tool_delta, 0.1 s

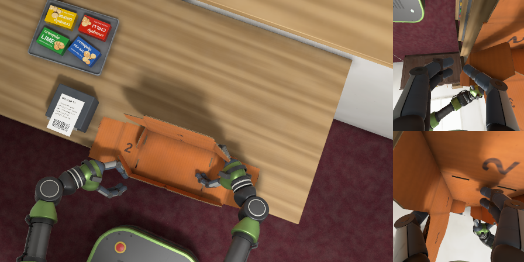R 34 1489 137, -65 64 40, -25 31 -92, 81, tips 0 -50 146, 12 48 146, -12 49 146. L -222 1489 76, 70 70 -11, 33 -18 92, 18, tips 0 18 144, 12 -17 146, -12 -18 146. Base. Camera 2309, 0 99 15, 100 0 0

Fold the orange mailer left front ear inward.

R504509510501502496504t500503500i500516500m500500500 L473518526501500499482t500480491i500517493m500516494 B500500500
